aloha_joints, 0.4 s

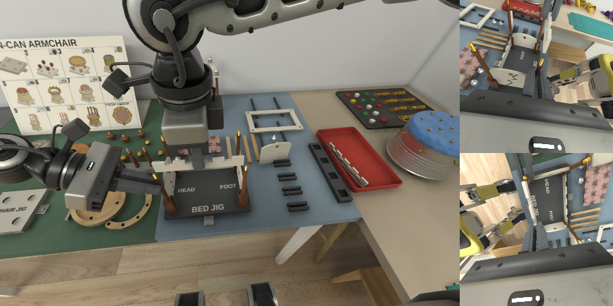R joints 116 12 -99 108 -67 79 3, 323 23 198, 0 0 -100, 100 -1 0, 4. L joints 88 75 -108 126 -41 37 -77, 324 117 129, -1 -87 -50, -100 1 0, 8. Torso joints 373. Base. Head -6 49. Camera 118 -9 444, 66 -7 -75, -11 -99 0
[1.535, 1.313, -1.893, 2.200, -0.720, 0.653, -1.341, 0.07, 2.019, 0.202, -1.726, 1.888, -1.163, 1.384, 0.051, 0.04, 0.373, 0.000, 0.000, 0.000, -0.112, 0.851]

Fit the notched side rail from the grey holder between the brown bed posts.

[1.536, 1.314, -1.893, 2.201, -0.722, 0.653, -1.339, 0.00, 1.996, 0.200, -1.750, 1.900, -1.195, 1.360, 0.060, 0.00, 0.373, 0.000, 0.000, 0.000, -0.112, 0.850]
